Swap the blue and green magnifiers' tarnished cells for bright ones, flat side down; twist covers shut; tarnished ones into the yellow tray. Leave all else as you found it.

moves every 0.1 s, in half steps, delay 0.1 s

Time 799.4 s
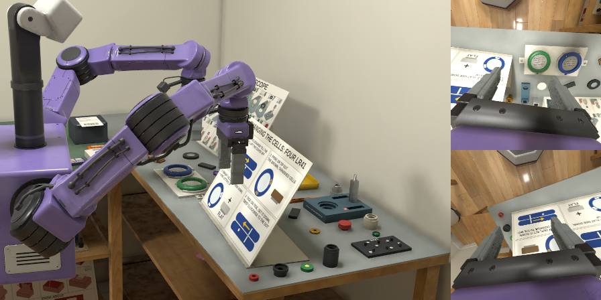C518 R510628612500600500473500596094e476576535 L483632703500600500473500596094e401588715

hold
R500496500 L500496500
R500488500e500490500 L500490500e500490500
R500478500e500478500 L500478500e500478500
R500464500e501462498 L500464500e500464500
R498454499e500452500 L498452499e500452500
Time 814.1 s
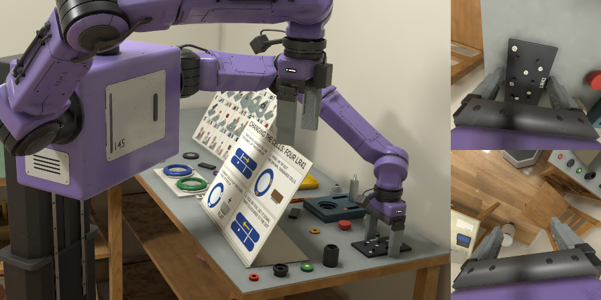C518 R535574518500600500547500588094e458523486 L607679630500600500460500592086e544578662

L498498500500500500478
hold
L500500500
hold
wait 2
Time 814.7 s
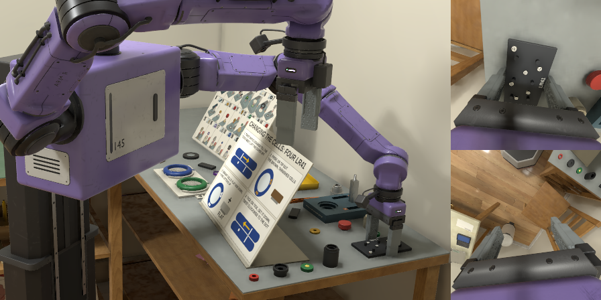C518 R535574518500600500547500588094e458523486 L607679630500600500460500592075e544578662

L500478500
L500454500
L500416500
L498388500
L498370500
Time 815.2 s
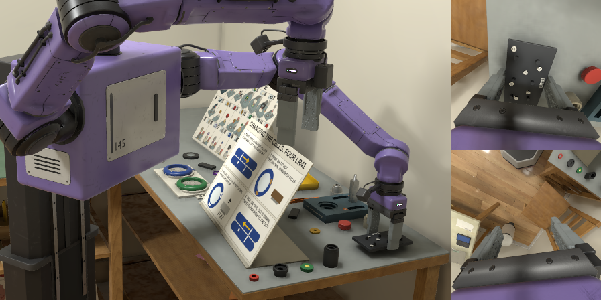C518 R536574518500600500547500588094e458523486 L607670630500600500460500592075e542573666

L498364500e477460536
L500364500
L500364500
L500364500
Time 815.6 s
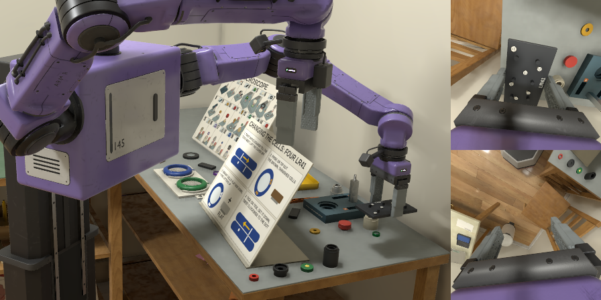C518 R535574518500600500547500588094e458523486 L607650630501600500460501592075e539568671

L500362500
L500362500
L498362500
L498362500
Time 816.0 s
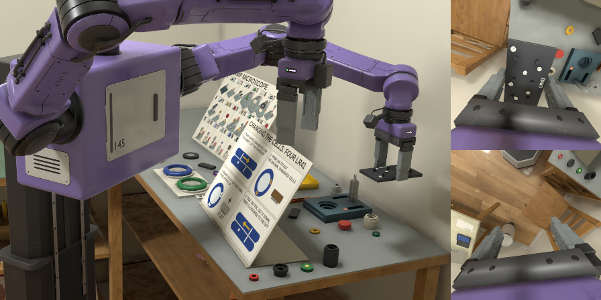C518 R535574518500600500547500588094e458523486 L607624630500600500460501592075e535559674

L498370500
L500408500
L500452498
L500484500
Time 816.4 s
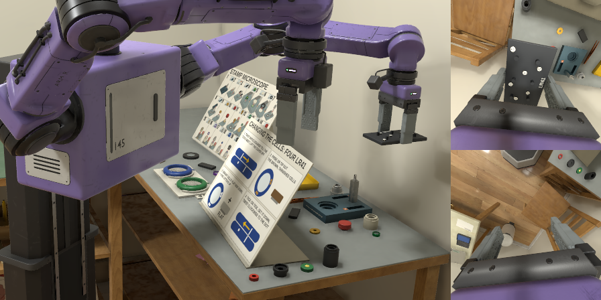C518 R535574518500600500547500588094e458523486 L606604630500600500460500592075e534553673

hold
hold
hold
B500500494
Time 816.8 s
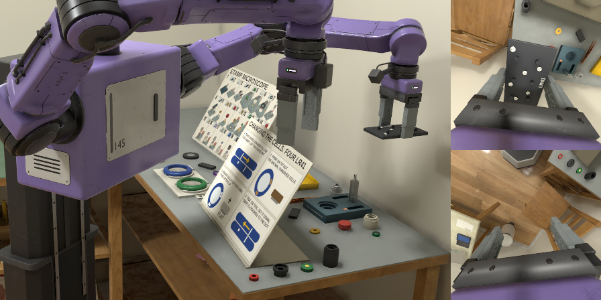C518 R536574518500600500547500588094e458523486 L607604630500600500460500592075e534553673

B500500483
B500500469
L499498494 B500500456
R497500494 B500500446
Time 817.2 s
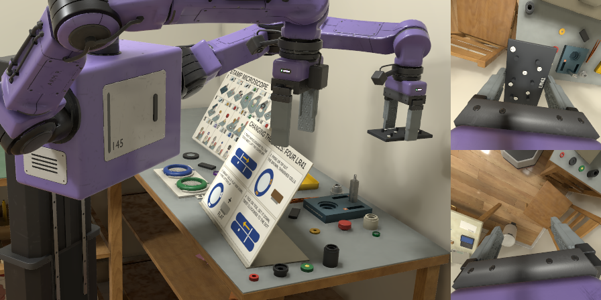C518 R531574512500600500552500585094e450523485 L609604620500600500466500594075e541553665

L499498494 B500500437
R495500497 L499498496 B500500430
B500500424
R497500499 B500500421
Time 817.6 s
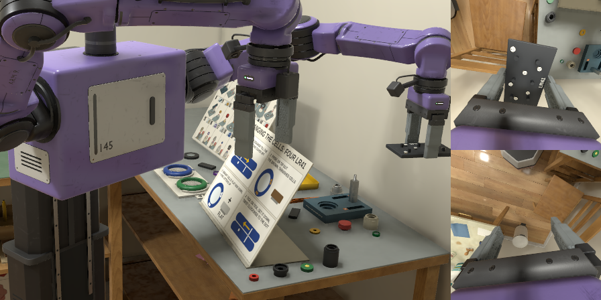C518 R515574495500600500567500574094e429523483 L612604585500600500484500599075e555553641

B500500420
B500500422
B500500425
B500500430
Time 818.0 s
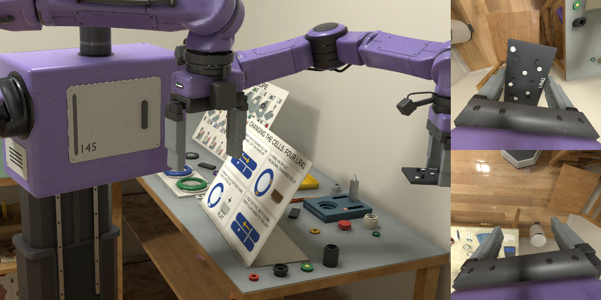C518 R492575478500600500583500556094e406523487 L608604544500600500507500600075e564553612

B499500436
B499500446
B500500456
B500500469
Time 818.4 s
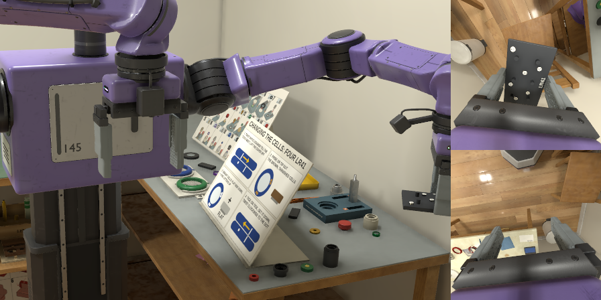C518 R472574469500600500591500541094e390523493 L597604514500600500524500597075e567553590

R504500501 L503500503 B500500481
B499500493
L503500506 B493500500
B483500504
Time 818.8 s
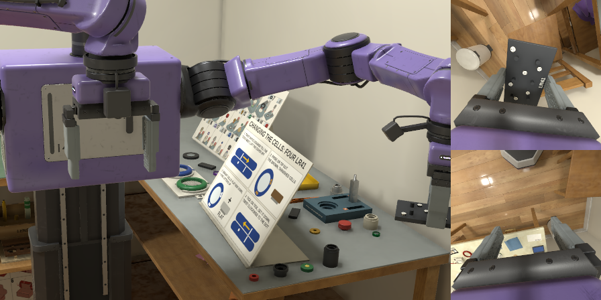C518 R467575468500600500593500536094e387523495 L594604507500600500529500596075e567553587

B472500505
B463500506
B453500507
R497496506 B445499508
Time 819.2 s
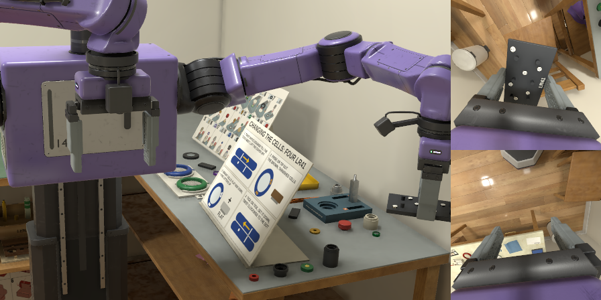C518 R464575480500600500593500538094e383523508 L591604521500600500528500596075e561553603

B439499509
B435499509
B431499509
B430499510
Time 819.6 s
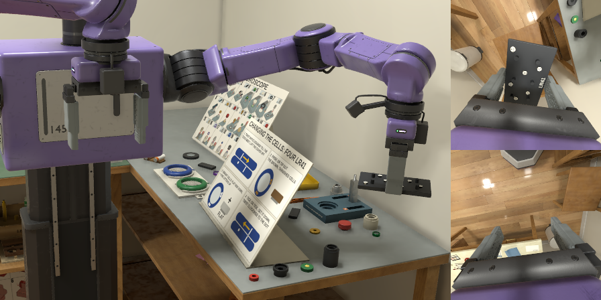C518 R458574505500600500591500541094e376523532 L583604550500600500525500597075e550553632

B430499510
B432499510
B436500510
B442500508
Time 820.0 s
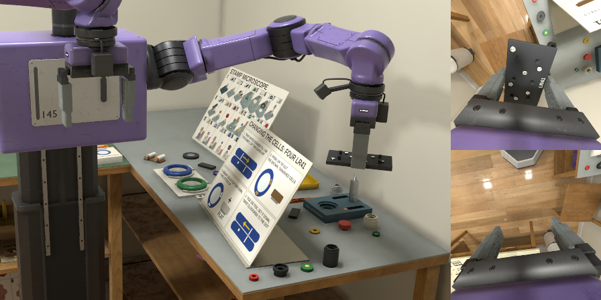C518 R450574530500600500590500543094e369523551 L573604578500600500522500598075e541553655

B449500508
B458500508
B468500506
B478500504
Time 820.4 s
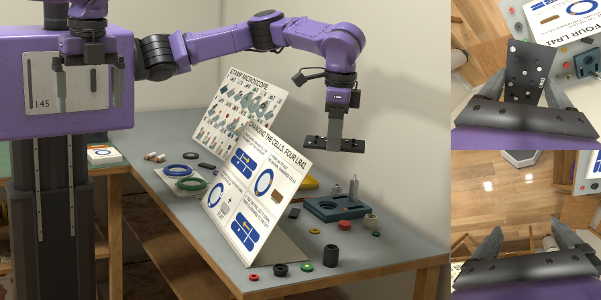C518 R442574553500600500589500545094e360523572 L564603604500600500520500598075e530553681

B488500502
B496500502
B500500506
B501500513
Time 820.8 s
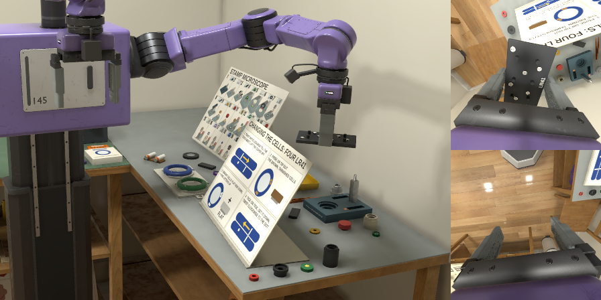C518 R441574557500600500589500546094e359523575 L563604608500600500519500598075e528553685

B500500520
B500500525
L501498507 B500500530
B500500536
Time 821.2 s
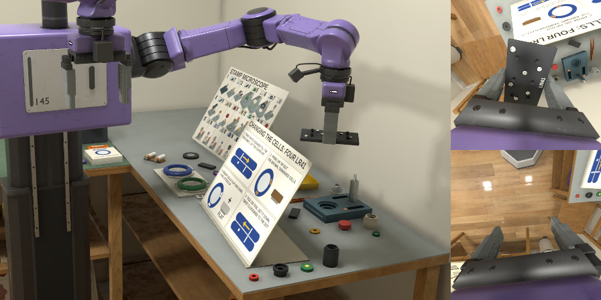C518 R447574559500600500586500551094e366523572 L566604618500600500513500599075e527553694

B500500542
B500500547
R501500502 L499498503 B500500551
B500500556
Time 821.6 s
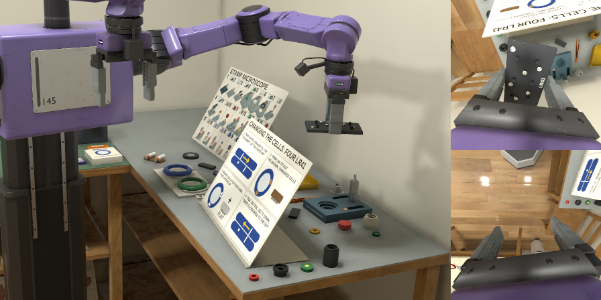C518 R461575566500600500579500561094e379523569 L572604640500600500501500600075e522553711

B500500561
R501498502 B500500566
B500500569
B500500573
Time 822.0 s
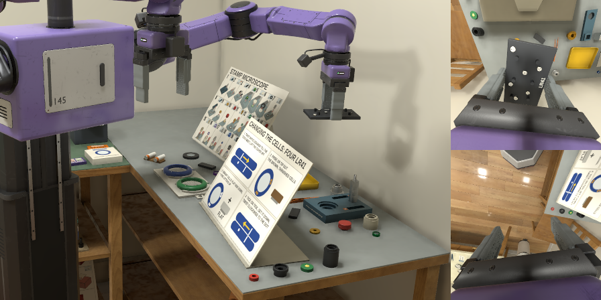C518 R479574580500600500567500575094e399523568 L574604673500600500483500598075e512553735

R499500503 L499498503 B500500576
L499498502500498500500 B500500580
B500500582
B500500584
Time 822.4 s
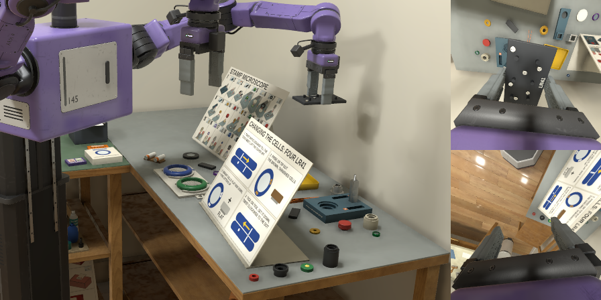C518 R495574598500600500551500586094e416523570 L570604708500600500464500593075e499553753

B500500586
B500500588
B500500589
L498498502 B500500589
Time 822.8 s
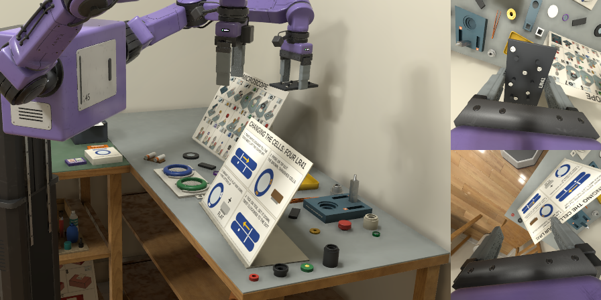C518 R511575629500600500525500597094e446523581 L552604755500600500438500579075e468553782

B500500589
B500500589
B500500588
B500499587
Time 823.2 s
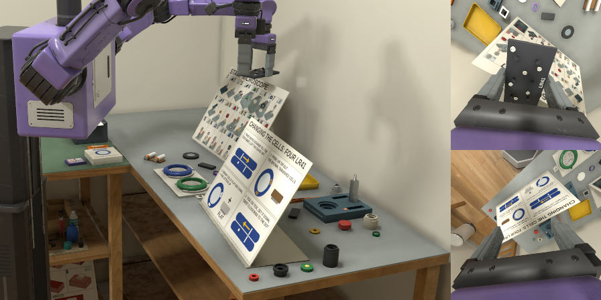C518 R517574656500600500502500600094e462523593 L529604789500600500422500563075e445553794

B500499586
B500499584
B501499581
B501499578
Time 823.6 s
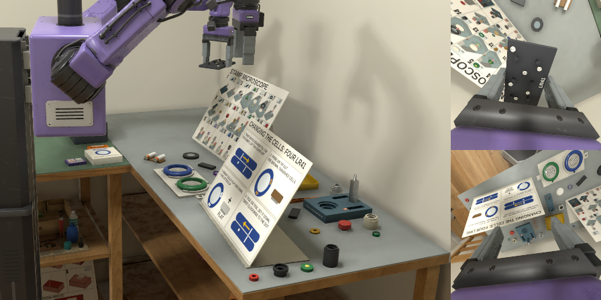C518 R516574691500600500474500597094e482523617 L490604821500600500408500539075e405553803

B500499576
B500499573
L500498497 B500499568
B500499564
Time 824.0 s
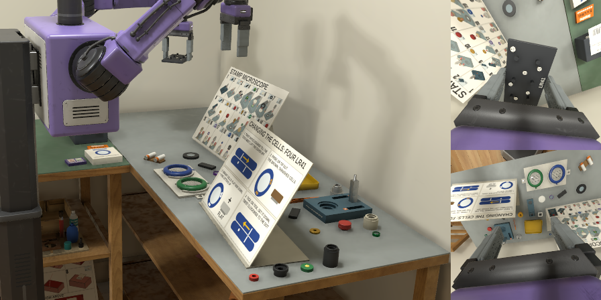C518 R508574717500600500454500589094e491523637 L455604838500600500402500518075e376553802

B500499559
B500499555
R502500496 B500499550
L502498499 B501499545
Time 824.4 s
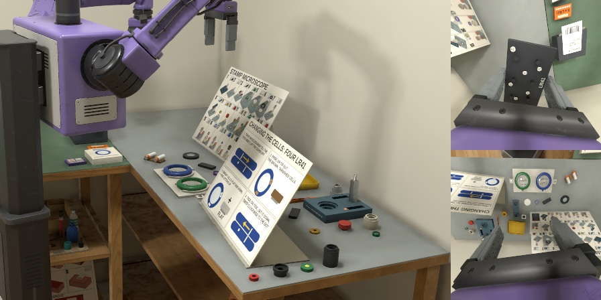C518 R499574735500600500439500579094e495523653 L426604846500600500400500501075e355553797

B501499539
B500499534
B500499528
L501498497 B501499521
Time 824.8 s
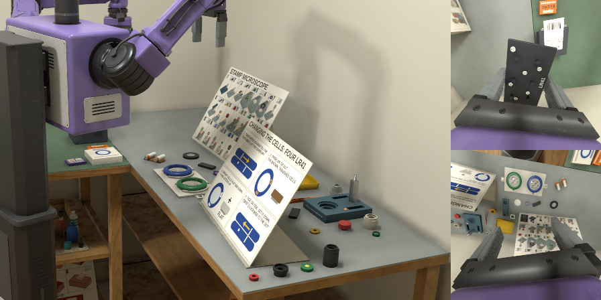C518 R492575745500600500432500573094e497523661 L408604848500600500400500491075e344553793

B501499516
R504500498 L506500498500502500500 B500499511
hold
hold
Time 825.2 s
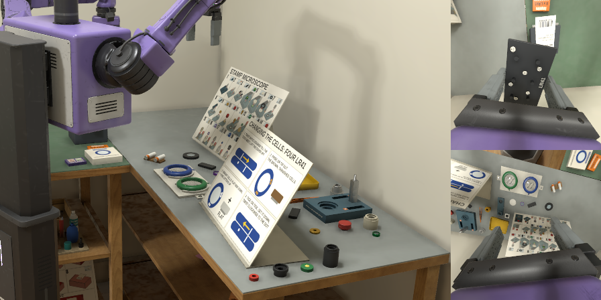C518 R488574750500600500428500569094e497523666 L399604848500600500401500486075e338553791

hold
L518528476500496500500 B500500500
L535560452500490500500
L547586434500488500500
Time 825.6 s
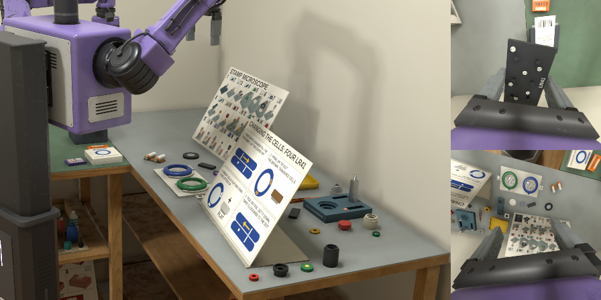C518 R488574750500600500428500569094e497523666 L401606846500600500401500485075e338555791

L552590428500486500500
L553590428499486498500
L555590427499486498500
L553590428499486498500
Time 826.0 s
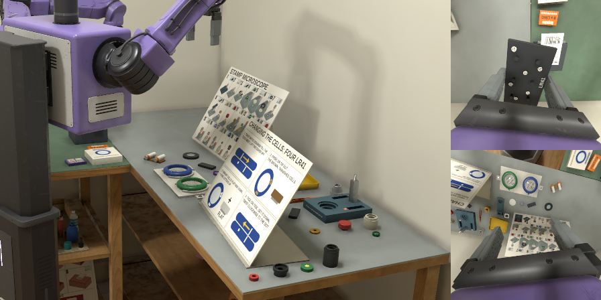C518 R488574750500600500428500569094e497523666 L408620836500600500402500478075e338558792

L553590428500488500500
L553590428500488500500
L553590428499486498500
L554590430501486497500
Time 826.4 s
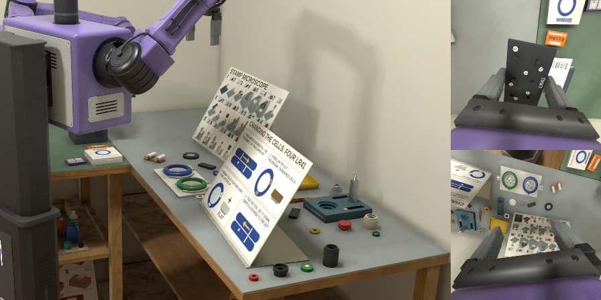C518 R488574750500600500428500569094e497523666 L419638823499600500405499470075e344562794

L552592430501486497500
L546594437500488500500
L539598446499490498500
L529602463
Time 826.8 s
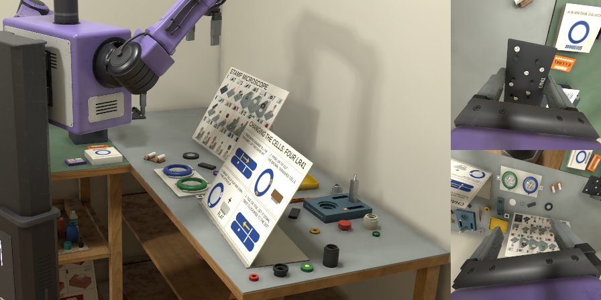C518 R488574750500600500428500569094e497523666 L426652812499600500407500463075e351565796

L519600478e537548507
L509570490500498500500
L503536497
hold
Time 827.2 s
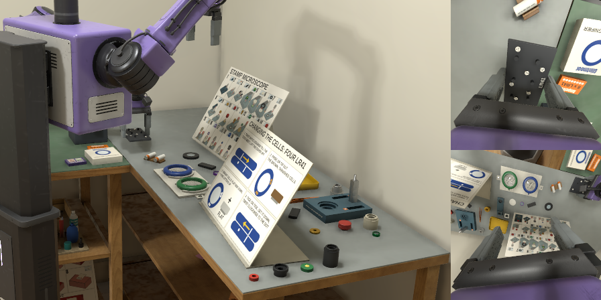C518 R488574750500600500428500569094e497523666 L430669807500600500408500460075e358572798

hold
hold
L500512500
L500526500
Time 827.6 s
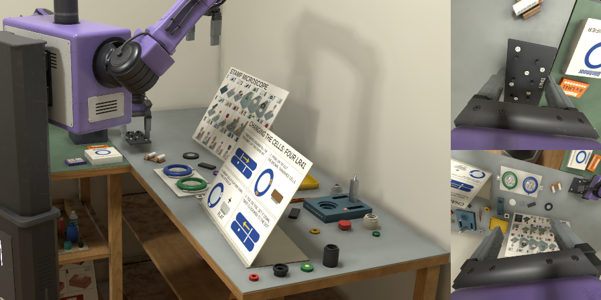C518 R488574750500600500428500569094e497523666 L430669807500600500408500460075e358573798

L500538500
L500538500
L500532500
L499522498
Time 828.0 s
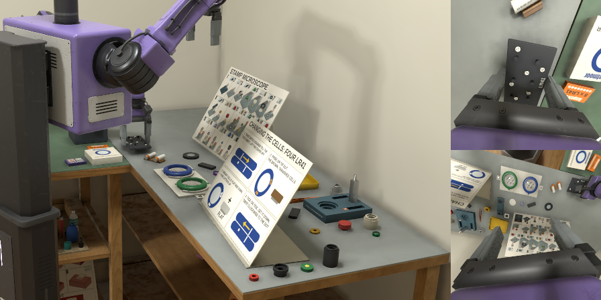C518 R488574750500600500428500569094e497523666 L430676807500600500408499460075e361576798

L500516500
L500512500
hold
hold
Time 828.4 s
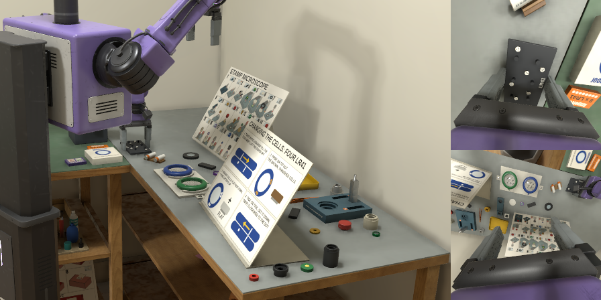C518 R488574750500600500428500569094e497523666 L430678807500600500408500460075e361577798

hold
L499500498
hold
L500500500502500499511
L500500500
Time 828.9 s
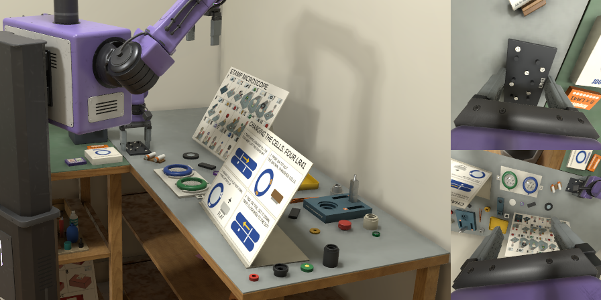C518 R488574750500600500428500569094e497523666 L430679807500600500408500460087e362577798

hold
hold
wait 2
R501500497
R507498491500502500500
